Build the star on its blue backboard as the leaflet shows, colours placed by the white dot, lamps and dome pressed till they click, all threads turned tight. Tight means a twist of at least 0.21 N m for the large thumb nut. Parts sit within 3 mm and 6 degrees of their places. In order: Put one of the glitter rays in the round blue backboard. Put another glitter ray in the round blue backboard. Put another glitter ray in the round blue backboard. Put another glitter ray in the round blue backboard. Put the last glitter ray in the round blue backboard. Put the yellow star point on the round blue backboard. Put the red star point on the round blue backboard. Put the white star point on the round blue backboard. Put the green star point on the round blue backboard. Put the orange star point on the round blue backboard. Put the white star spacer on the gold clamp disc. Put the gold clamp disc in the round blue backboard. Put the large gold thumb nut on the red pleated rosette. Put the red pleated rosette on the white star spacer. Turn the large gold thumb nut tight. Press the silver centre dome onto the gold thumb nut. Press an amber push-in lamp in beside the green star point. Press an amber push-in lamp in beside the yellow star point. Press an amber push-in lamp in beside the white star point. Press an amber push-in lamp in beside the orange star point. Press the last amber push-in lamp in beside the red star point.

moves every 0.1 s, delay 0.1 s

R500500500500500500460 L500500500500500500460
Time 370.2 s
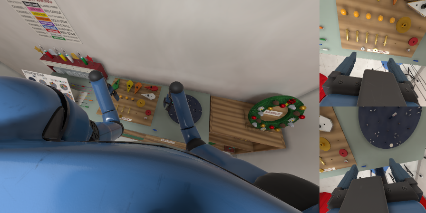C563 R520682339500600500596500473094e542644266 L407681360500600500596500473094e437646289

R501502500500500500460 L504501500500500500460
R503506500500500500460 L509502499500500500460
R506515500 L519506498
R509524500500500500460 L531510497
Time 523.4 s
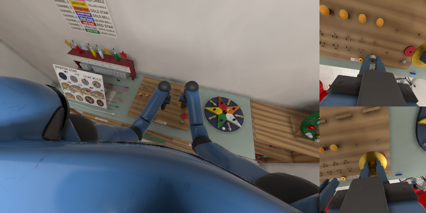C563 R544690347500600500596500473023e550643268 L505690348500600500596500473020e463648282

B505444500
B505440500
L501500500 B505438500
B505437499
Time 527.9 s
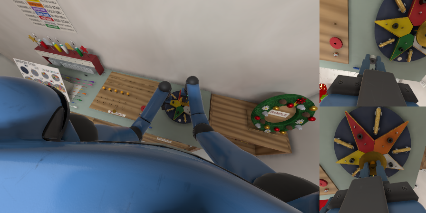C563 R548696362500600500596500473023e551636282 L505690347500600500596500473020e463648282

R500505500
R500511500
R500519500
R500525500
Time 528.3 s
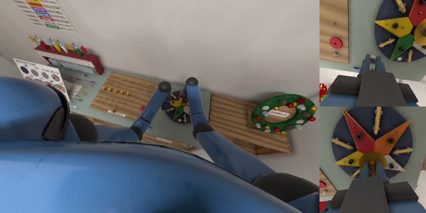C563 R548700362500600500596500473023e551636282 L505690347500600500596500473020e463648282

R500526499
R500521500
R500515500
R500510500500500500513
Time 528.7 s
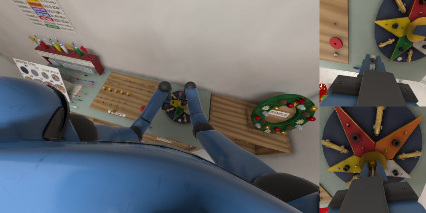C563 R548710361500600499596500473023e551635283 L505690347500600500596500473020e463648281

hold
R500501500
hold
hold
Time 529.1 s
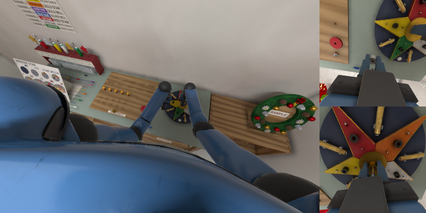C563 R548712362500600499596500473034e551634284 L505690347500600500596500473020e463648282

hold
R500498499
R500492499
R500485500500500500532
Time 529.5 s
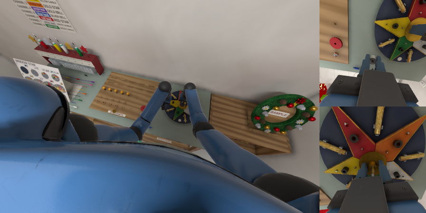C563 R548711361500600499596500473036e551634284 L505690347500600500596500473020e463648281

R500473500
R500463499
R500462494
R501467486
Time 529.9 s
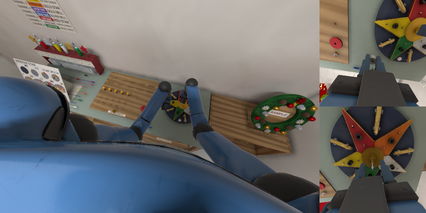C563 R548698361500600500596500473051e551636282 L505690347500600500596500473020e463648281

R504478470
R506488456 L501499500
R507496448 L505499501
R507501446 L512500503
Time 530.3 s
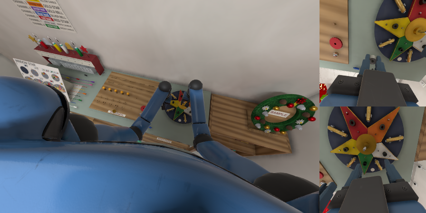C563 R550690347500600500596500473068e552643270 L506690347500600500596500473020e463648282

R507503446 L523501507
R507503447 L533502511
R507504450 L541501514
R507503455 L545501516
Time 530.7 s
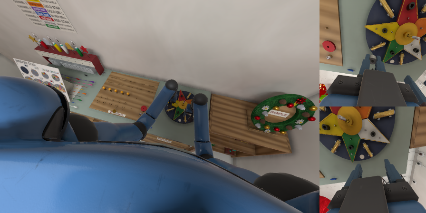C563 R553690323500600500596500473068e553650248 L517691351499600500596500473020e469645287

R505502468 L547501516
R502501480 L546501516
R501501491 L542501515
L537501513
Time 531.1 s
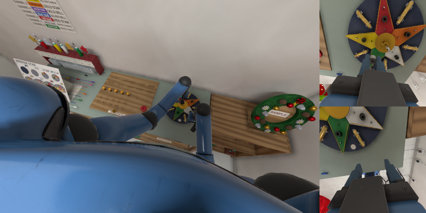C563 R554691311500600500596500473068e553651234 L538692358499600500596501473020e482636298

R500500500500500500500 L526501509
L515500506
L507500502
L502499500
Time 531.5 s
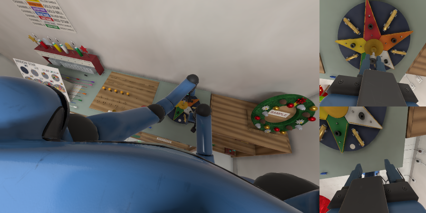C563 R554691311500600500596500473068e552651233 L548692362500600500596500473020e492627304

hold
hold
hold
hold
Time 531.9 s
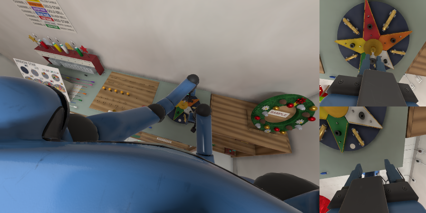C563 R555691311500600500596500473068e553651233 L548692362500600500596500473020e492627305

hold
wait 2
L500502499
L500505499
L501507499
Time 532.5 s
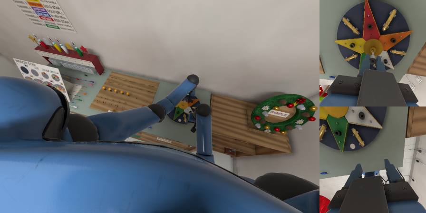C563 R554691311500600500596500473068e553651233 L548693361500600500596500473020e492627305

L501507500
L500506500
L500505500
L500503500
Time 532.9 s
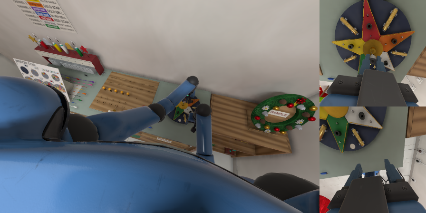C563 R554691311500600500596500473068e553651233 L548696361500600500596500473020e493627305

hold
L500500500
hold
L499501500
L499506500
L500513499
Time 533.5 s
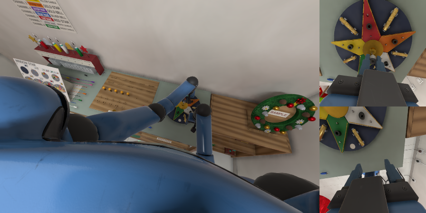C563 R554691311500600500596500473068e553651233 L548697362500600500596500473020e493627305

L500519499
L500522500
L500518500
L500512500500501500515
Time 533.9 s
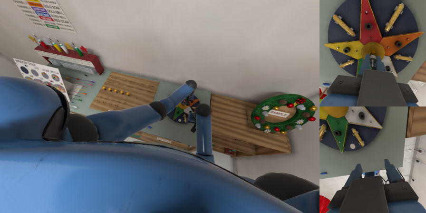C563 R554691311500600500596500473068e553651233 L548706361500600500596500473020e494625306

hold
L500501500
hold
hold
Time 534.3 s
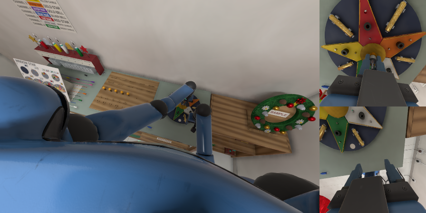C563 R555691311500600500596500473068e553651233 L548708361500600500596500473031e495623308

hold
L500498500
L500493500
L500485500500500500510
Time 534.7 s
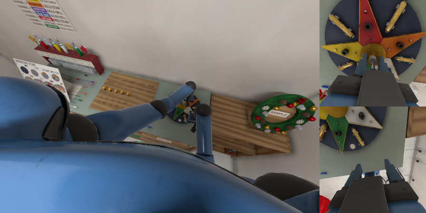C563 R554691311500600500596500473068e553651233 L548707361500600500596500473035e495623307

L500473499
L499463499
L494461500
R499500501 L486466500
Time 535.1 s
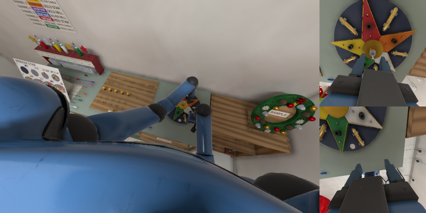C563 R554691311500600500596500473068e553651233 L548694361500600500596500473045e492627305

R496500505 L472475499
R493500511 L457485499
R487500522 L448494499
R481499532 L446499500
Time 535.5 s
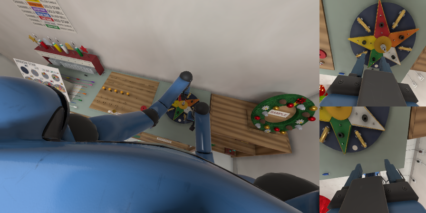C563 R552692314500600500596500473068e552651236 L533685361500600500596500473045e484634301

R477499539 L446501500
R476500542 L447502499
R477500540 L453507499
R480499535 L462513499
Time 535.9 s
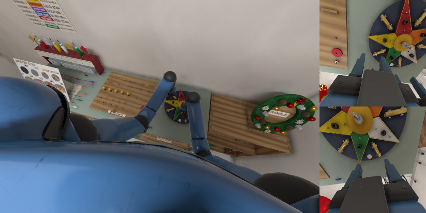C563 R542692332500600499596500473068e551649252 L511685361500600500596500473045e471642295

R486499525 L477515499
R492500514 L491514499
R496500506 L498508500
hold
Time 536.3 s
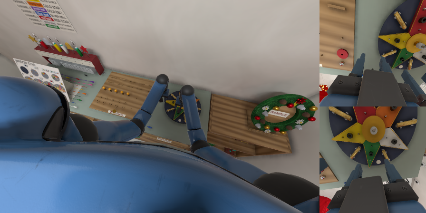C563 R537692341500600499596500473068e548645263 L502691361500600500596500472045e465644291

hold
B500501500
B500505500
B499512500
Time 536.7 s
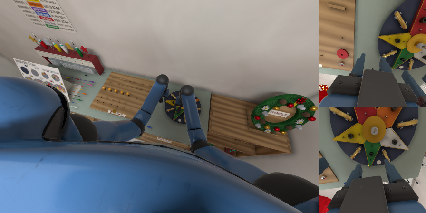C563 R536692342500600500596500473068e548645264 L502691361500600500596500473045e465645291

B498520500
B497529500
B496536500
B496542500
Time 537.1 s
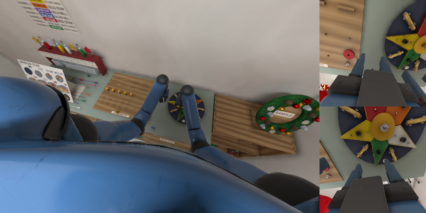C563 R536692342499600500596501473068e549645263 L501691361499600500596501473045e466644291

B495547500
B495551499
B495553499
B495554500
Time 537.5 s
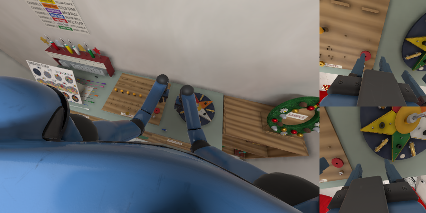C563 R537692342500600500596500473068e551645263 L502691361500600500596500473045e468645291

B494554500
B495552500
B495549500
B495545500
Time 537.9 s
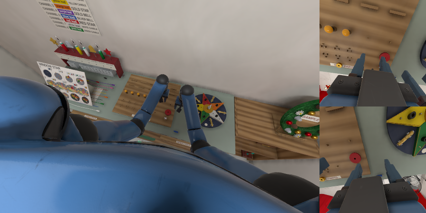C563 R537692341500600500596500473068e551645263 L502691361500600500596500473045e468645291

B496539499
B497532499
R502500500 B498525500
B498517500
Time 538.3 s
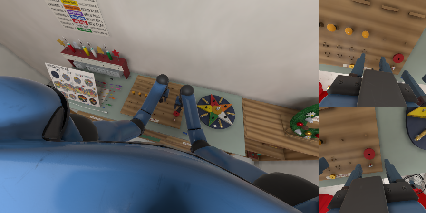C563 R537692341500600500596500473068e549645263 L503691361500600500596500473045e466644291

B499509500
hold
hold
hold
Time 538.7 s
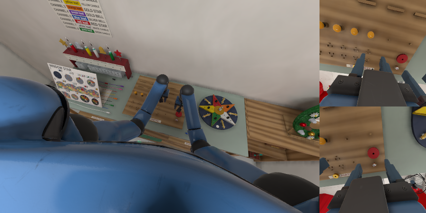C563 R537692342500600500596500473068e548645264 L502691361500600500596500473045e465645291

hold
hold
R499500500 L498500499
R500504500 L496501496
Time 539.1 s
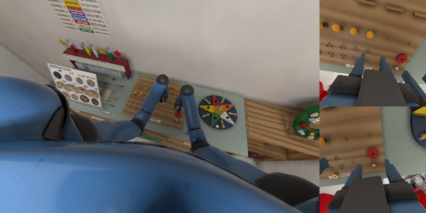C563 R537692342500600500596500473068e548645263 L502691361500600500596500473045e465644291

R501510499 L492503491
R501519499 L484507484
R501526500 L476510477
R501529500 L470512471
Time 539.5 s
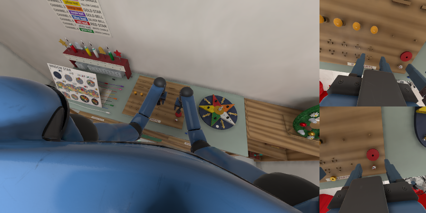C563 R537698342500600500596500473068e548646263 L496694356500600500596500472045e462646286

R501529499501501500500 L467513468
R501522499 L467515468
R500513499 L469517469500500500500
R500505500 L474520474
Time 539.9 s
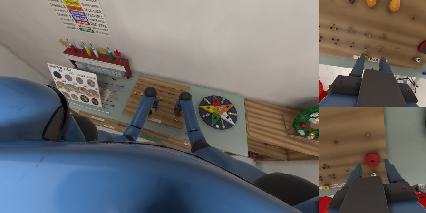C563 R538709341500600500596500472068e549646262 L483700342500600500596500472045e453651271

L481521481
L490518489
L496514496
L499507500
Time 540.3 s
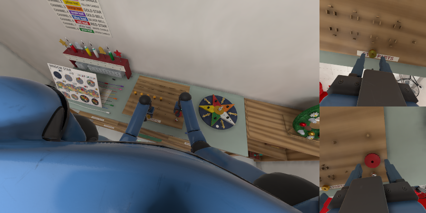C563 R537710342500600500596500473068e549646262 L475708335500600500596500472045e449651260

hold
L500500500
hold
hold
hold
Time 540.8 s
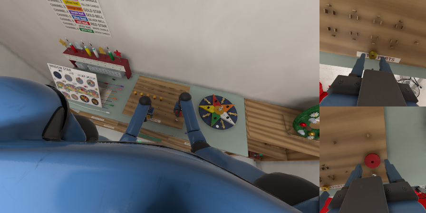C563 R537710341500600500596500473068e548646262 L475710335500600500596500473045e449651259

hold
R500503500 L500503500
R500508500499500499500 L500507500
R499512500 L500512500
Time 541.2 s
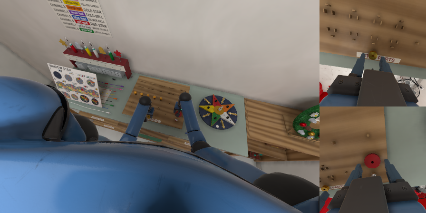C563 R537711341500600500596500473068e548646262 L475711335500600500596500473045e449651259

R499514500 L501515500
R500513500 L501513500
R500509500 L500508500
R500504500 L500504500
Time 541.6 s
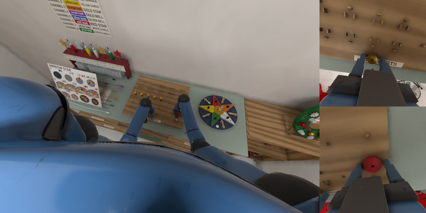C563 R537717341501600499596499473068e548645264 L475716335500600500596500473045e449651260

hold
hold
R500500500500500500460 L500499500500500500460
R500500500500500500460 L500499499500500500460
R500499500500500500460 L500500500500500500460
